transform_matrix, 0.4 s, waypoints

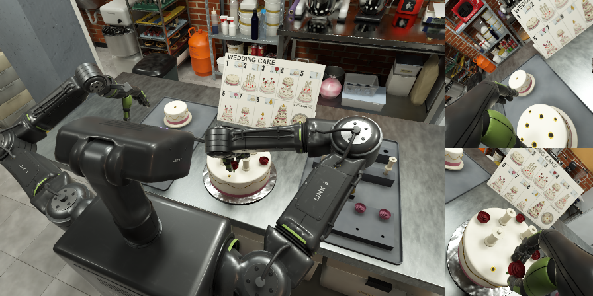R 394 -19 173, 1 0 -100, 100 0 1, 23, tips 15 28 124, 24 65 125, 6 67 125, -10 43 56, -22 42 51. L 442 349 251, -1 0 -100, -100 1 1, 96, tips 15 12 123, 21 -106 124, 4 -106 125, -13 -107 122, -28 -104 102. Base. Camera -144 -253 826, 64 31 -70, 38 -92 -7
right matrix: 0.002 1.000 0.012 0.394 1.000 -0.002 -0.005 -0.019 -0.005 0.012 -1.000 0.173; gripper: 0.023; thumb: 0.015 0.028 0.124; index: 0.024 0.065 0.125; middle: 0.006 0.067 0.125; ring: -0.010 0.043 0.056; little: -0.022 0.042 0.051
left matrix: -0.005 -1.000 -0.008 0.442 -1.000 0.005 0.001 0.349 -0.001 0.008 -1.000 0.251; gripper: 0.096; thumb: 0.015 0.012 0.123; index: 0.021 -0.106 0.124; middle: 0.004 -0.106 0.125; ring: -0.013 -0.107 0.122; little: -0.028 -0.104 0.102
base: 0.000 0.000 0.000

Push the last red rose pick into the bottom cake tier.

right matrix: 0.001 1.000 0.013 0.395 1.000 -0.001 0.001 -0.005 0.001 0.013 -1.000 0.155; gripper: 0.009; thumb: 0.015 0.039 0.121; index: 0.023 0.060 0.124; middle: 0.006 0.060 0.123; little: -0.021 0.041 0.052
left matrix: -0.006 -1.000 -0.008 0.442 -1.000 0.006 0.002 0.348 -0.002 0.008 -1.000 0.251
